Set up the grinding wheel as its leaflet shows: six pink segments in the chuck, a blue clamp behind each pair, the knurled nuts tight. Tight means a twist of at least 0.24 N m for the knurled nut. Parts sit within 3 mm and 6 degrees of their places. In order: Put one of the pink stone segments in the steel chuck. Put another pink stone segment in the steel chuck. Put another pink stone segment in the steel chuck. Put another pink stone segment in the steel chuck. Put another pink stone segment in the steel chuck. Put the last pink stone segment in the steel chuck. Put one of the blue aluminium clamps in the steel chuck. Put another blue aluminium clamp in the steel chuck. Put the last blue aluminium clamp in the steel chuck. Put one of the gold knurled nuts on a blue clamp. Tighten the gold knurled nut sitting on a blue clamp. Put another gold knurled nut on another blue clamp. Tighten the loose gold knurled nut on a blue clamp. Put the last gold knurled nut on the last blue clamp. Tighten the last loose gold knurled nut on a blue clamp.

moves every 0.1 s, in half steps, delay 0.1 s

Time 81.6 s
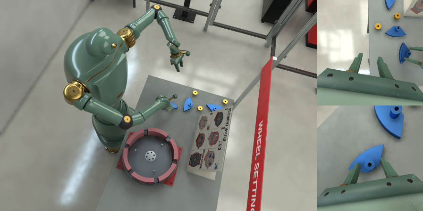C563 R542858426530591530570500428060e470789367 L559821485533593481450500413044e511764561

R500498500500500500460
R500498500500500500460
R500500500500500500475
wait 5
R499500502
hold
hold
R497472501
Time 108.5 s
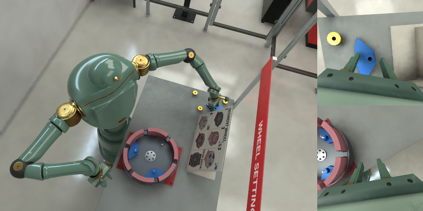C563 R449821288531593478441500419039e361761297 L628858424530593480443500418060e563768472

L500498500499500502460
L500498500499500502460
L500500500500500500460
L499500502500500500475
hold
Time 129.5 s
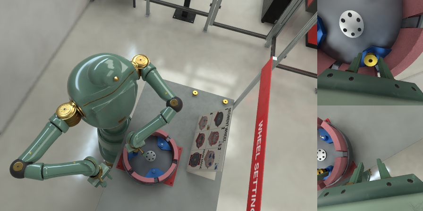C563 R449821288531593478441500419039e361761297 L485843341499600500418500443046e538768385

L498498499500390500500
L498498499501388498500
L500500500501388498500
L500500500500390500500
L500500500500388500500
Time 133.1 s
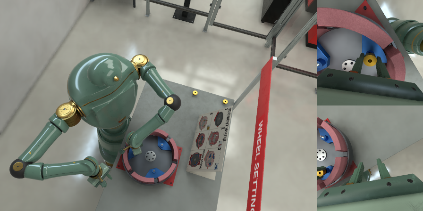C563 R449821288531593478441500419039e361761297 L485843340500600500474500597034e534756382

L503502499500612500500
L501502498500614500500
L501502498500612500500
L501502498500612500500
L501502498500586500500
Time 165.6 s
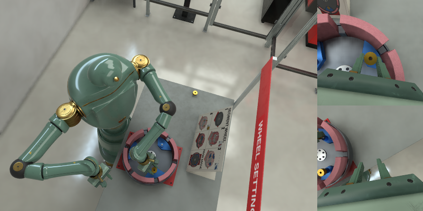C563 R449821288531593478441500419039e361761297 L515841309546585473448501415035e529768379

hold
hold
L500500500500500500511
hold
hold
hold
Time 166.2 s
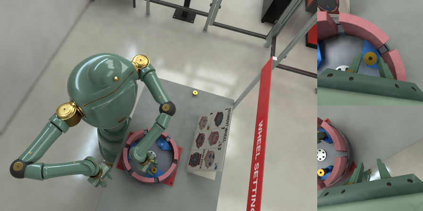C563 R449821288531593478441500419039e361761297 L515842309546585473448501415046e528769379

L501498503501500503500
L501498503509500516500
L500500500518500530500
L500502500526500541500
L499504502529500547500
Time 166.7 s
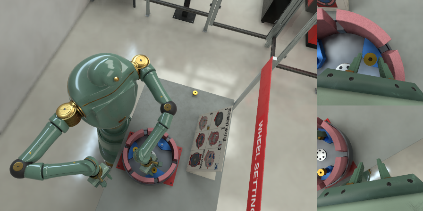C563 R449821288531593478441500419039e361761297 L515842309531593482448501415046e530770380

L496502503526500545500
L496502503520494538500
L499500502508456523500
L499500502502416508500
L502498501500398500500
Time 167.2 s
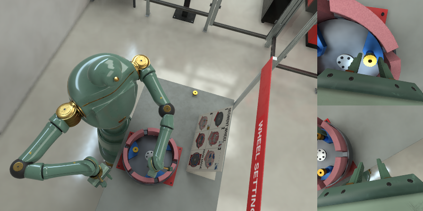C563 R449821288531593478441500419039e361761297 L515843309500600500469500405046e528774379

L500498500500396500500
L500500500500396500500
L500500500500398500500
L499498502500396500500
L499498502500396500500
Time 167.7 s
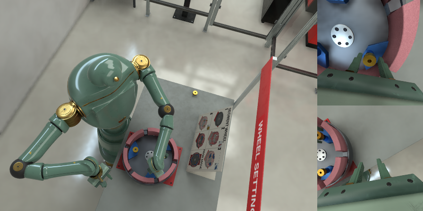C563 R449821288531593478441500419039e361761297 L515843309500600500563500422046e527776379

L499500502500396500500
L500500500500404500500
L500500500500440500500
L499498502500482500500
L499498502
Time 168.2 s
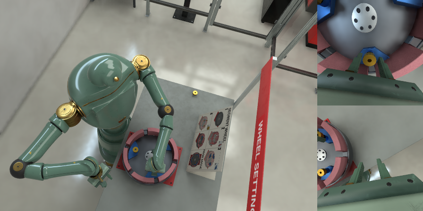C563 R449821288531593478441500419039e361761297 L515843309500600500599500488046e527778380

hold
L500500500500500500460
L500500500500500500460
L502500501498500499490
L502500501498500499490
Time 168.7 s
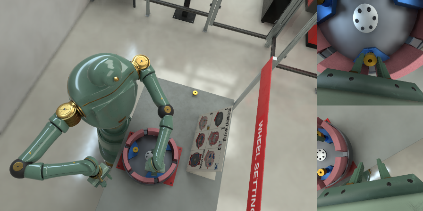C563 R449821288531593478441500419039e361761297 L515843309500600500599500488035e527778380

L502500501500508500490
L502500501501548498500
L502500501501592498500
L502500501501610498500
L502500501499612497500
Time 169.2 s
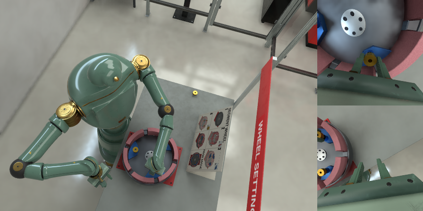C563 R449821288531593478441500419039e361761297 L515843309500600500583500444035e527777379

L502500501499612497500
L502500501499612497500
L502500501498612499500
L502500501498612499500
L502500501498614499500
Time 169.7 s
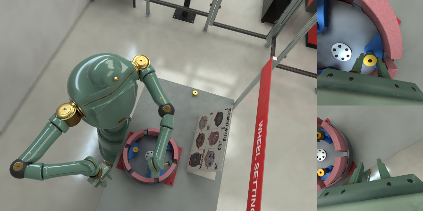C563 R449821288531593478441500419039e361761297 L515843309500600500489500401035e528774379

L502500501498612499500
L502500501498614499500e501498498
L502500501498614499500
L502500501498614499500
L502500501498612499500
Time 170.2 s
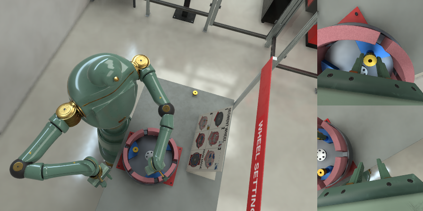C563 R449821288531593478441500419039e361761297 L515843309500600500407500463035e527772378

L502500501500614500500
L502500501500612500500
L502500501500612500500
L502500501500612500500
L502500501500614500500
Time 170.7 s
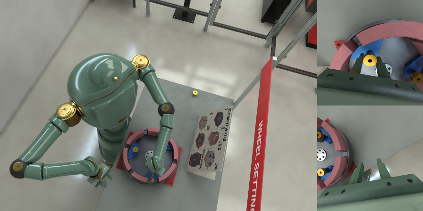C563 R449821288531593478441500419039e361761297 L515843309500600500424500565035e527770378

L502500501500614500500
L502500501500612500500
L502500501500614500500
L502500501500612500500
L502500501500606500500
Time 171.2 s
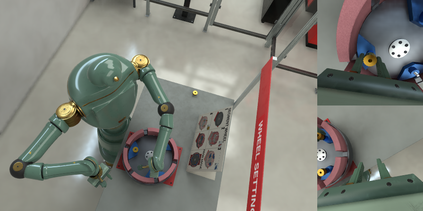C563 R449821288531593478441500419039e361761297 L515843309500600500522500598035e526768378

L502500501500566500500
hold
hold
L502500501500500500500
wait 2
L502500501500498500511
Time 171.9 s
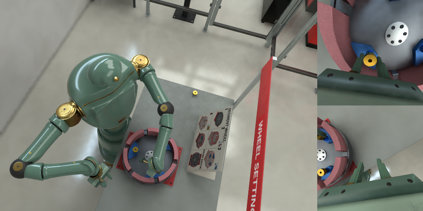C563 R449821288531593478441500419039e361761297 L515843309500600500559500581035e526767377

hold
hold
L499500502500500500500
L499500502500492500500
L497498501500452500500
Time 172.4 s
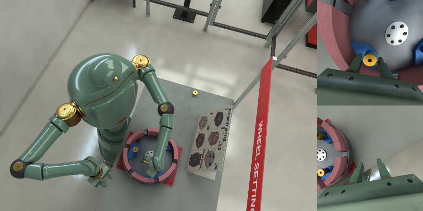C563 R449821288531593478441500419039e361761297 L515843309500600500558500582046e526768377

L498498499500410500500
L497500501500390500500
L499500502500386500500e504512502
L500498500498388499500
L500498500498386499500
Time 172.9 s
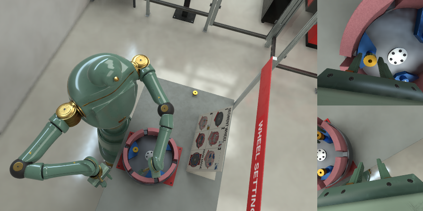C563 R449821288531593478441500419039e361761297 L515843309500600500472500596046e526769378

L499500502500388500500
L499500502500388500500
L500498500500388500500
L500498500500388500500
L499498502500388500500
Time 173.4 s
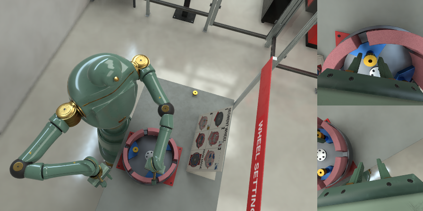C563 R449821288531593478441500419039e361761297 L515843309500600500402500520046e527771378

L499500502498388499500
L500500500498386499500
L500500500500388500500
L499498502500388500500
L501498503500386500500e504514505
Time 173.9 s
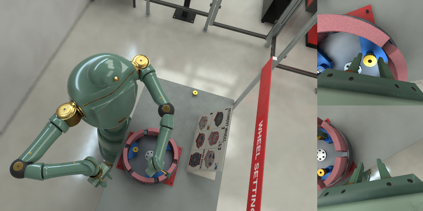C563 R449821288531593478441500419039e361761297 L515843309500600500436500423046e527772378

L502498501499386502500
L500500500500386500500
L499500502500388500500
L499500502500388500500
L500498500500388500500
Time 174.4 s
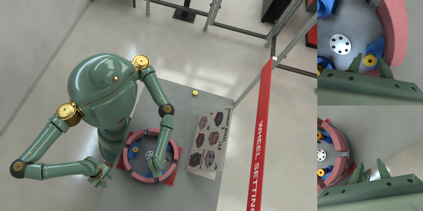C563 R449821288531593478441500419039e361761297 L515843309500600500539500408046e528775379

L499498502500388500500
L499500502500388500500
L500500500500394500500
L500500500500436500500
hold
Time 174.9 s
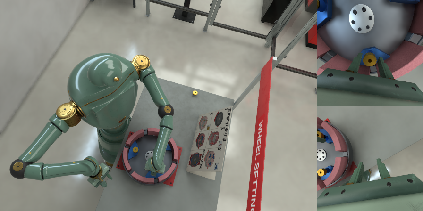C563 R449821288531593478441500419039e361761297 L515843309500600500599500484046e527778380

hold
L499498502
L499498502500500500460
L499498502500500500460
L502498501500500500465
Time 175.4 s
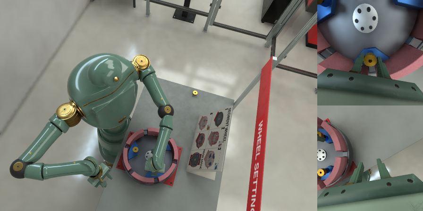C563 R449821288531593478441500419039e361761297 L515843309500600500599500488035e527778380

hold
L502498501500508500500
L502500501500548500500
L500500500500592500500
L500500500500610500500
L500500500500612500500
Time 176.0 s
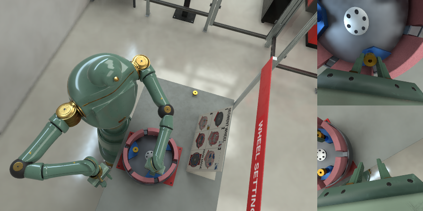C563 R449821288531593478441500419039e361761297 L515843309500600500588500453035e527777379

L500500500500612500500
L500500500500612500500
L500500500500612500500
L500500500500614500500
L500500500500614500500
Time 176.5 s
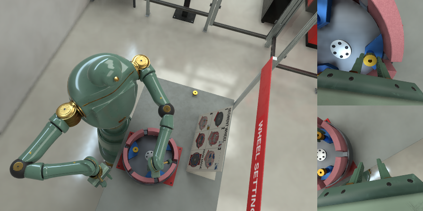C563 R449821288531593478441500419039e361761297 L515843309500600500500500400035e527774379

L500500500500614500500
L500500500500614500500
L500500500498612499500
L500500500498612499500
L500500500500612500500
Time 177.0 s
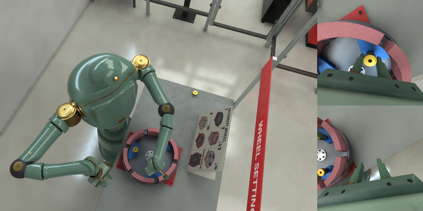C563 R449821288531593478441500419039e361761297 L515843309500600500411500454035e527771378

L500500500500614500500
L500500500498612499500
L500500500498612499500
L500500500500612500500e498502499
L500500500500612500500
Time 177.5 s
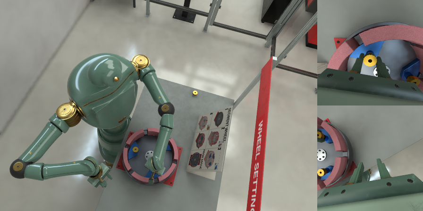C563 R449821288531593478441500419039e361761297 L515843309500600500418500557035e527769378

L500500500498614499500
L500500500498614499500
L500500500500612500500
L500500500498612499500
L500500500498606499500
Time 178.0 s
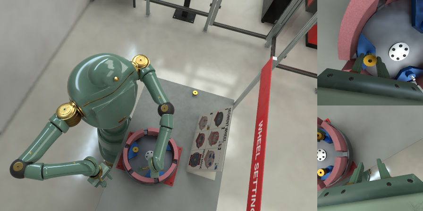C563 R449821288531593478441500419039e361761297 L515843309500600500512500599035e526769378

L500500500500566500500
L500500500500522500500
hold
hold
L500500500500500500511
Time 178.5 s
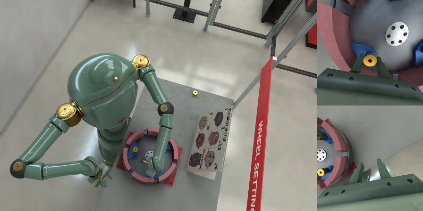C563 R449821288531593478441500419039e361761297 L515843309500600500559500581035e526768377

hold
hold
hold
L499498502498474499500
L500498500498428499500
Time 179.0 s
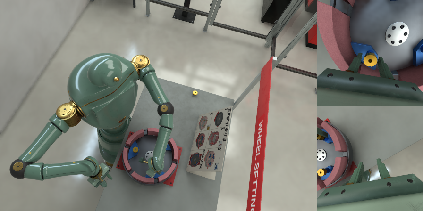C563 R449821288531593478441500419039e361761297 L515843309500600500556500583046e526768377

L500500500500396500500
L499500502500388500500
L499498502500388500500
L500498500499388502500
L500500500499388502500
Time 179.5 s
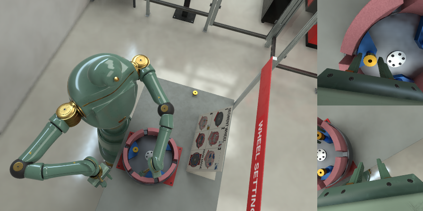C563 R449821288531593478441500419039e361761297 L515843309500600500462500593046e526769378

L502500501500386500500
L499498502500388500500e504512505
L499498502500388500500
L500500500500386500500
L500500500500388500500
